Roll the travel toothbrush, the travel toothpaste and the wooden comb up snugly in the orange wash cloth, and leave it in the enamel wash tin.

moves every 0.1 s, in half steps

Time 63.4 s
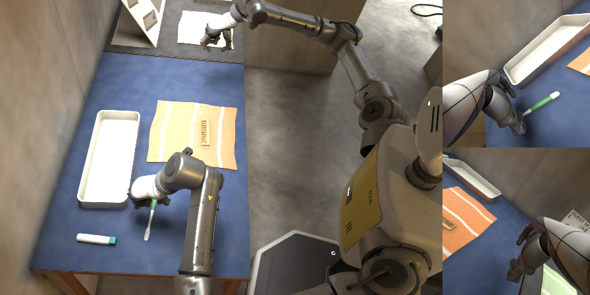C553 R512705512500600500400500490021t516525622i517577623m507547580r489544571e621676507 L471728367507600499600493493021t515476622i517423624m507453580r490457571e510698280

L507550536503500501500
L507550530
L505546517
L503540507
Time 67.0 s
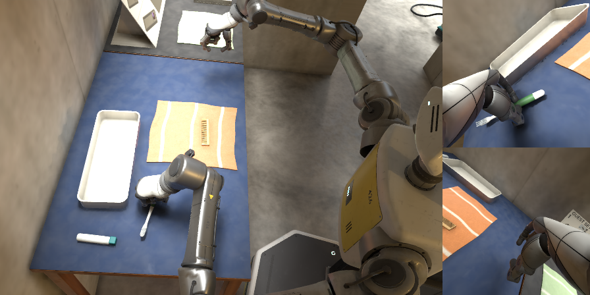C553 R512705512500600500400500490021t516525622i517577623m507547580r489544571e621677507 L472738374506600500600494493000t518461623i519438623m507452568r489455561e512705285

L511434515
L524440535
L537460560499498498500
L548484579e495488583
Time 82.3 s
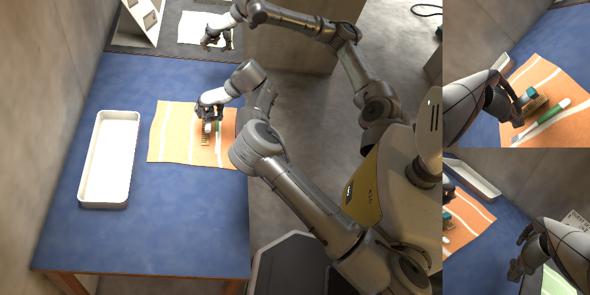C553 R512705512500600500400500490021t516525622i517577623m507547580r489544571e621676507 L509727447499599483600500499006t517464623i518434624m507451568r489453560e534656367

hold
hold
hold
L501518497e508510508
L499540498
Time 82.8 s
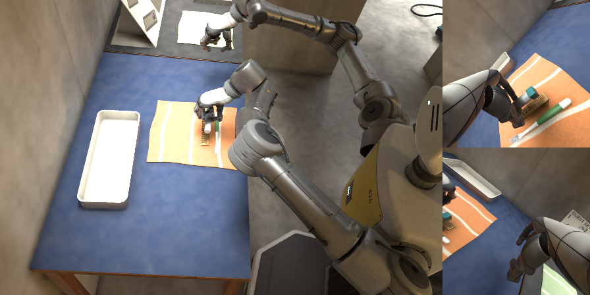C553 R512705512500600500400500490021t516525622i517577623m507547580r489544571e621677507 L509729447499599483600500499006t517464623i518434624m507451568r489453560e535656367

L501546497
L501542497
L501532497
L503522497
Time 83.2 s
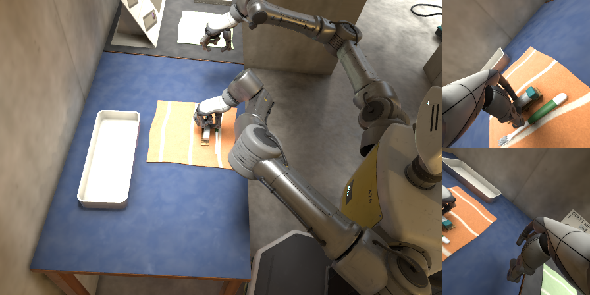C553 R512705512500600500400500490021t516525622i517577623m507547580r489544571e621677507 L509738447500598483600500499006t517464623i518434624m507451568r489453560e535662368

L503512497
hold
hold
L501496497
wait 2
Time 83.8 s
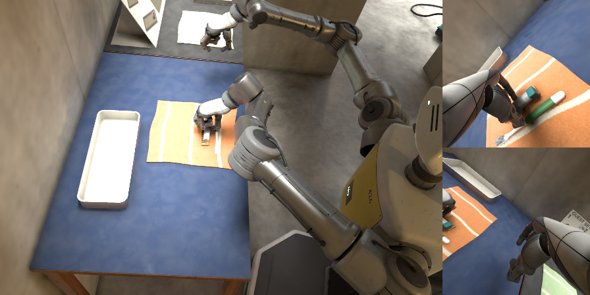C553 R512705512500600500400500490021t516525622i517577623m507547580r489544571e621677507 L509740447499599483600500499006t517464623i518434624m507451568r489453560e535663368

Rt500502500i500498500 Lt500495498i501504498
Lt500499500i500501500
Rt500505499i500496499m500500498r500500498 Lt500501500i500499500
Rt500501500i500499500m500500501r500499500
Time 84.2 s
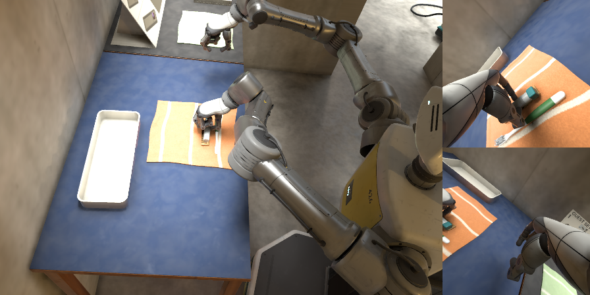C553 R512705512500600500400500490016t516528622i517574623m507547579r489544570e621677507 L509740447499599483600500499007t517465623i518432624m507451568r489453560e535663368

Rt500501500i500498500m500500501 Lt500501500i500499500
Ri500501501r500500501 Lt500501500i500499500
Rt500501500i500499500 Lt499505500i499496500
Rt500500501 Lt499507499i499494499m500501505r500502505
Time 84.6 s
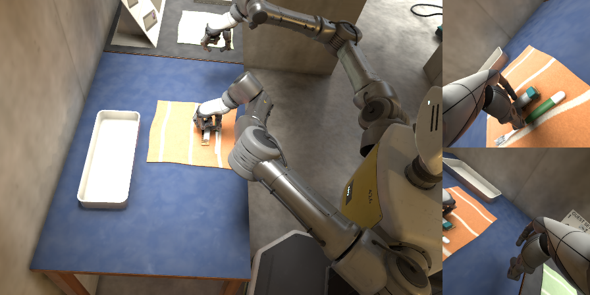C553 R512705512500600500400500490016t516529622i517574623m507547580r489543571e621677507 L509740447499599483600500499012t517468623i518430624m507451568r489453560e535663368

Ri500499500 Lm500502508
Lt500503500i500498500m500502508r500501506
Lm500500506r500501506
Lm500500504r500501506
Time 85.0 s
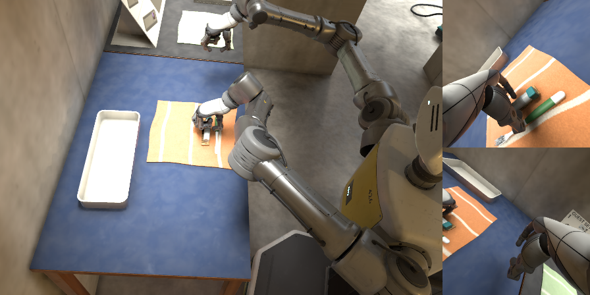C553 R512705512500600500400500490016t516528623i517574624m507547580r489544571e621677507 L509740447499599483600500499017t516473622i518426624m507453577r489456568e535663368

Lm500500503
hold
R506500493 L501496497r500500501
R511510480 L501492497
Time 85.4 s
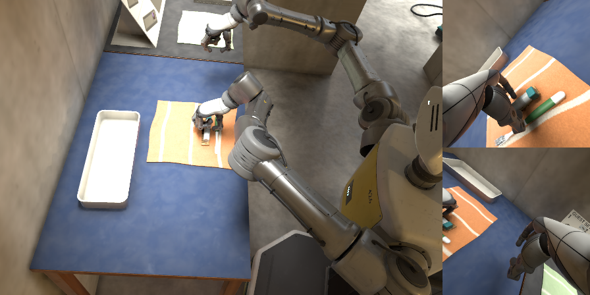C553 R512705511500600500400500490016t516528623i517574624m507547580r489544571e622676507 L509740447499599483600500499017t516473623i518426624m507453580r489456571e535663368

R519520468501500502500 L501482497
R524528456 L503464497
R529534448499500503500 L507450490
R532538444500500504500 L513444479503502501500e486458482
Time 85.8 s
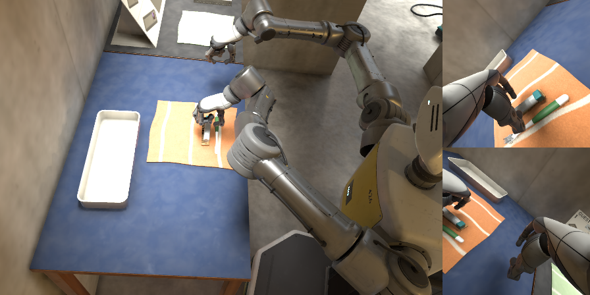C553 R517712502498600500400498490016t516528623i517574624m507547580r489544571e629677507 L509732446499599483600501499017t516473623i518426624m507453580r489456571e534659367

R531538442500500504500 L522452462507504501500e470448463
R532540440499500503500 L539474439510506502500
R532540440499500503500 L550496421510508502500
R531540442499500503500 L554508415512508501500
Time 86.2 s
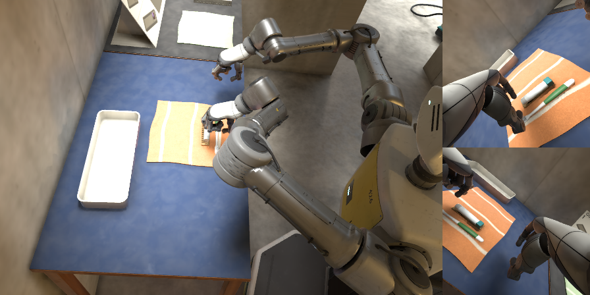C553 R524721490495600500401495490016t516528623i517574624m507547580r489544571e638678507 L518727433495600491600504494017t516473623i518426624m507453580r489456571e525649355

R531538447499500503500 L552510416512506501500
R527534453499500503500 L550510421510506502500
R522526460501500502500 L545510430507506501500
R517520469501500502500 L534508448504504500500e487496475
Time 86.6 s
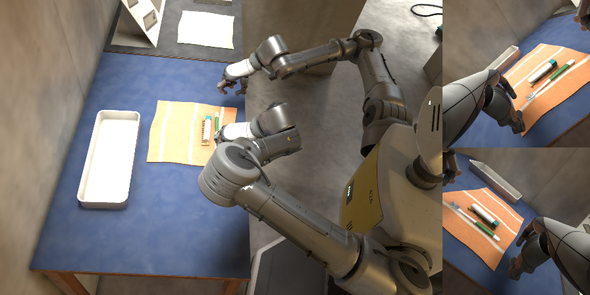C553 R529728480493600501401493491016t516528623i517574624m507547580r489544571e643682506 L528729418493600500599507489017t516473623i518426624m507453580r489456571e518648343

R513514479 L522504466503502501500
L512502484
R503500497
L501500497499500498500
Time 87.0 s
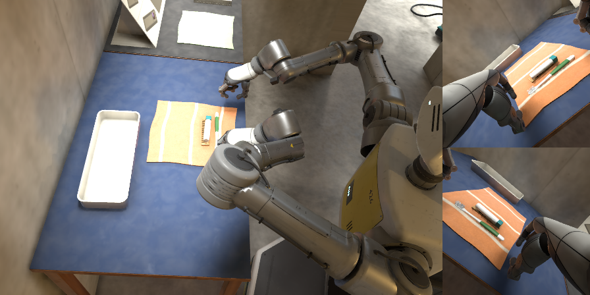C553 R530730479493600500401493491016t516528623i517574624m507547580r489544571e644684506 L530730416492600500599508489017t516473623i518426624m507453580r489456571e517647341

hold
R504504494 L502504499
R506518484 L504518509
R507532477 L505530517
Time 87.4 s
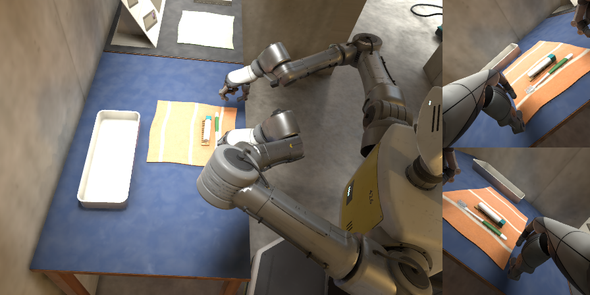C553 R531733477493600501401493491016t516528623i517574624m507547580r489544571e644685506 L530733417493600500599507489017t516473623i518426624m507453580r489456571e517648342

R507536477 L504536520
R507536482 L505536515
R505532487 L504532509
R505528491 L502528504
